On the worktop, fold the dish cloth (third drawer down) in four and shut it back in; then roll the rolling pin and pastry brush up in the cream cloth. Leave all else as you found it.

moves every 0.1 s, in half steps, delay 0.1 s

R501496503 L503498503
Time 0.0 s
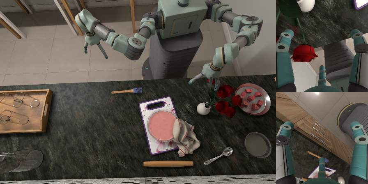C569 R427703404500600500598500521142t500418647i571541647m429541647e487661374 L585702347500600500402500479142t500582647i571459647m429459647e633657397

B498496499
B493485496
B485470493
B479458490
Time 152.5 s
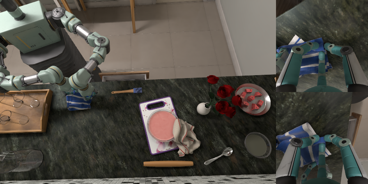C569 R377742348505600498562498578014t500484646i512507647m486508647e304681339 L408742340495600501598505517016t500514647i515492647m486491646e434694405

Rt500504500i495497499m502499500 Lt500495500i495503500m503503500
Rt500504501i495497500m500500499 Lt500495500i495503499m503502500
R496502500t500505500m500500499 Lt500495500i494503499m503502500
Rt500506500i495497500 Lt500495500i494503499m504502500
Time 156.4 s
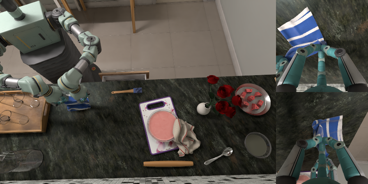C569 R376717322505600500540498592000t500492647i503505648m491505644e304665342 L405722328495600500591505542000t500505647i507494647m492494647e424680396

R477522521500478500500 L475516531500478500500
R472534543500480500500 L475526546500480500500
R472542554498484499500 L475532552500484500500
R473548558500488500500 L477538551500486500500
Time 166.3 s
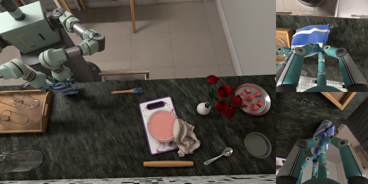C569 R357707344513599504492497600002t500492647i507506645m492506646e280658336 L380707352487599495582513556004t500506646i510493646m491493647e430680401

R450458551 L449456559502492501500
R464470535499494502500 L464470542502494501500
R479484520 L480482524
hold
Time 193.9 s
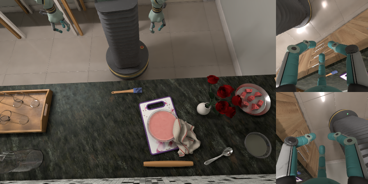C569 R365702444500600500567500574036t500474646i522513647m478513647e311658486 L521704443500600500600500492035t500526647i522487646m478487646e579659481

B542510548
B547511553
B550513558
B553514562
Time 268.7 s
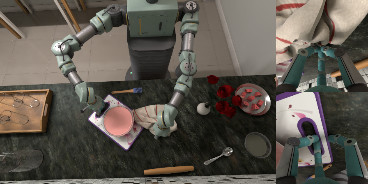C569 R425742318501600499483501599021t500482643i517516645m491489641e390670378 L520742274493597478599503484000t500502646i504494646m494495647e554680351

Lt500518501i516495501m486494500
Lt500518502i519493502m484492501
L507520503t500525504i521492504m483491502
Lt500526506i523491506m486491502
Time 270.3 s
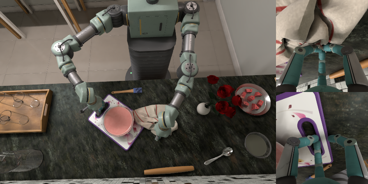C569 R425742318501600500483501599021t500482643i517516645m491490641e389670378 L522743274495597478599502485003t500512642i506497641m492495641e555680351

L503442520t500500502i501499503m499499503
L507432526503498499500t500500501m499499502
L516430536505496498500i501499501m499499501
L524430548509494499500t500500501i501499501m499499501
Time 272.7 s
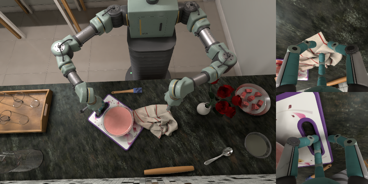C569 R425742318501600500483501599021t500482643i517516645m491490641e389669379 L538722318501600500600499503034t500525647i522487647m479488647e597667355

hold
hold
L496506500
L493516502
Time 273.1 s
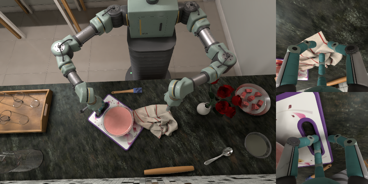C569 R425742318501600500483501599021t500482643i517516645m491490641e389669379 L538722317501600500600499503034t500525647i522487647m479488647e596667355

L487536501
L483554500
L481570499
L481578499499500502500
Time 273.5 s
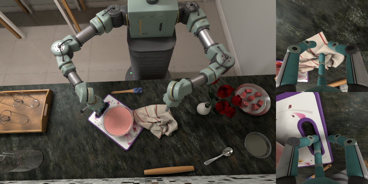C569 R425742318501600499483501599021t500482643i517516645m491490641e389669379 L536728317501600500600499503034t500525647i522487647m479488647e594671354

L485572500
L488560502
L493542502
L497526503
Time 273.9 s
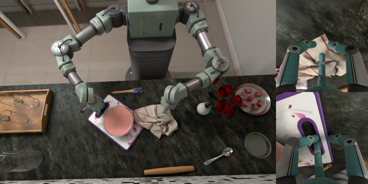C569 R425742318501600500483501599021t500482643i517516645m491490641e389669379 L534738317500600500600500503034t500525647i522487647m479488647e593677354

L497514501
hold
hold
hold
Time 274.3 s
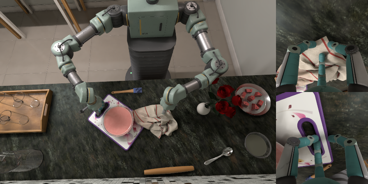C569 R425742318501600500483501599021t500482643i517516645m491490641e389669379 L534741317500600500600500503034t500525647i522487647m479488647e593680354

hold
L499498502
L499500502
hold
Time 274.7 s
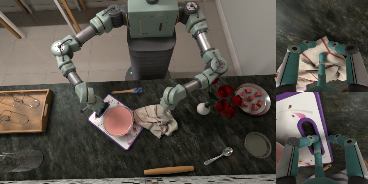C569 R425742318501600500483501599021t500482643i517516645m491490641e389669379 L534742317500600500600500503034t500525647i522487647m479488647e593680354

L499502502
Lt500495500i495503500m505503500
hold
Lt500495500i495503500m505503500
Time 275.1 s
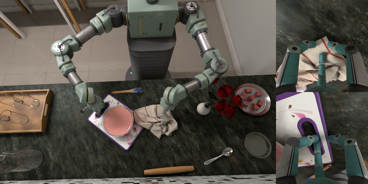C569 R425742318501600499483501599021t500482643i517516645m491490641e389669379 L534742317500600500600500503032t500524647i521488647m479488647e593680354

Lt500495500i495503500m505503500
Lt500495500i495503500m505503500
L499502502t500495500i495503500m505503500
Lt500495500i495503500m505503500
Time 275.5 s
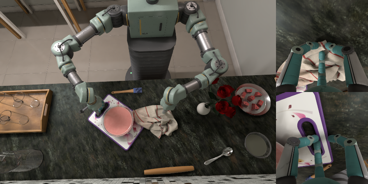C569 R425742318501600499483501599021t500482643i517516645m491490641e389669379 L534742317500600500600500503018t500517647i515491647m486492647e593680354

Lt500495500i495503500m505503500
Lt500495500i496503500m505503500
Lt500495500i495503500m505503500
Lt500495500i495502500m505503500
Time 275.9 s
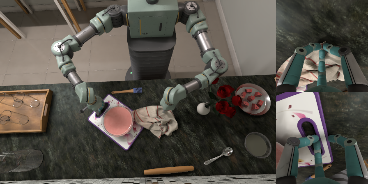C569 R425742318501600499483501599021t500482643i517516645m491490641e389669379 L534742317500600500600500503005t500511647i509495647m491495647e593680354

Lt500494499i495502499m502501499
L499504504t500493499i498501499
R491512505 Lt500492496i490505495m510506495
Lt500483489i479512485m522514485
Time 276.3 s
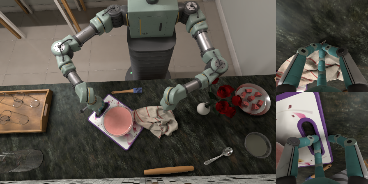C569 R425742318501600499483501599021t500482643i517516645m491490641e389670379 L534741317500600500600500503003t500509648i508495648m492494648e593680354

L497502503t500475483i469518474m532520474
Lt500473481i467519471m533520470
Lm533520471
hold
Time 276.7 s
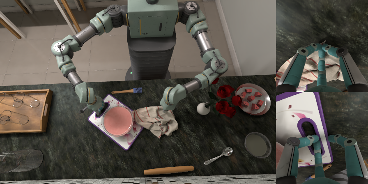C569 R425742318501600500483501599021t500482643i517516645m491490641e389670379 L534742317500600500600500503001t500508647i507496647m493495647e593680354

hold
L499496504
L500490504
L503476510
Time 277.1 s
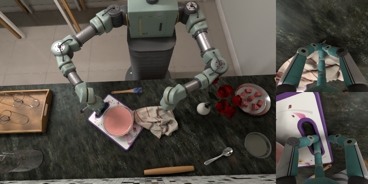C569 R425742318501600500483501599021t500482643i517516645m491490641e389669379 L534742317500600500600500503001t500508647i507496647m493495647e593680354

L505462515
L510448523500502500500
L515442532498502499500
L524436544497504501500
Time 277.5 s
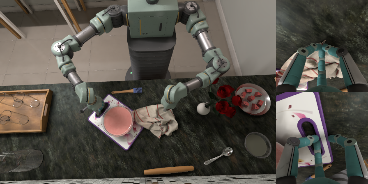C569 R425742318501600500483501599021t500482643i517516645m491490641e389669379 L535737318500600500600500503001t500508647i507496647m493495647e595677354

L530436555496504500500
L535436563496506500500
L539436569496506500500
L540438572496506500500
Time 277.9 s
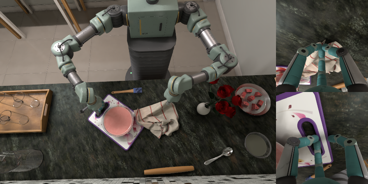C569 R425742318501600500483501599021t500482643i517516645m491490641e389669379 L539728326500600498600500501001t500508647i507496647m493495647e602672357

L541438575495506502500
L541438575495506502500
L540438574495506502500
L536444566496506500500
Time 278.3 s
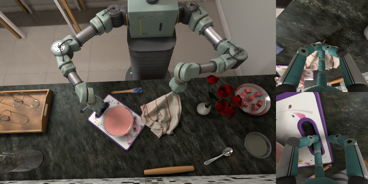C569 R425742318501600500483501599021t500482643i517516645m491490641e389669379 L546718337498600495600501497001t500508647i507496647m493495647e612667362

L532450560496506500500
L525462546
L515472532
L508484518500502500500
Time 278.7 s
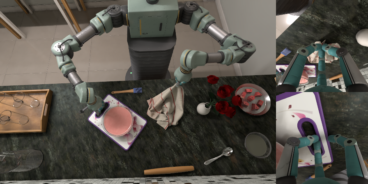C569 R425742318501600500483501599021t500482643i517516645m491490641e389670379 L551710346497600492600502494001t500508647i507496647m493495647e620662367

hold
hold
hold
hold
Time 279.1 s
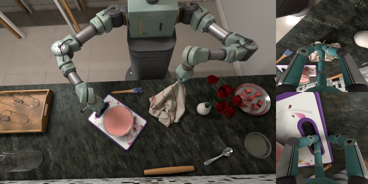C569 R425742318501600500483501599021t500482643i517516645m491490641e389670378 L553709348497600492600502493001t500508647i507496647m493495647e621662369

L496494500
R494512504 L496488500498500499500
R499512504 L494480500496500500500
R504512501501504503500 L493470497493502502500
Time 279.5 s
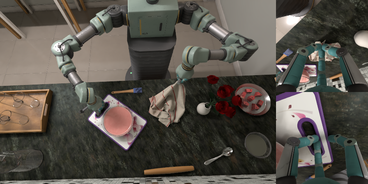C569 R425742318501600500483501599021t500482643i517516645m491490641e389670378 L553708348497600492600502493001t500508647i507496647m493495647e621661369

R512512498 L491460494492502503500
R519512497504506501500 L493450491490504503500
R526512493504506501500t500503500i490488495m511507498 L492438488488504504500
R534510490502506501500 L493426486485504505500
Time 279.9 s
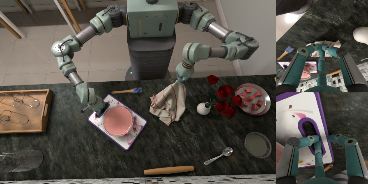C569 R426742318500600500485500599021t500483643i520517646m493491641e390670377 L551703347496599488600503492001t500508647i507496647m493495647e621658369

R545510485502506501500t500504499i486486494m511505498 L491416484483506504500
R552510484500506500500t500504498i484485493m511504497 L494410483483506506500
R554510483500508500500t500505498i483484492m512503496 L494406483481506505500
R553510485500508500500t500506497i481484491m513503495 L494406483480506507500
